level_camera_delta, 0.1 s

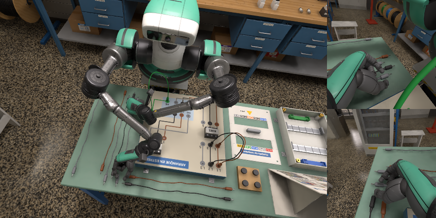R -119 834 199, -18 76 -63, -96 0 28, 10, tips 15 29 124, 15 65 125, 7 43 74, -10 40 66, -21 39 59. L -74 835 597, 19 70 69, 97 -1 -26, 10, tips 15 -29 124, 15 -64 125, 6 -43 74, -10 -40 66, -22 -39 59. Base. Camera 875, 6 83 55, 100 -7 0

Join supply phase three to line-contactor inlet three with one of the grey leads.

R497503500500499500501t500500500i500500500m500500500r500500500l501500499 L498503503500500500501t500501500i499499500m500500499r500500500l500500500
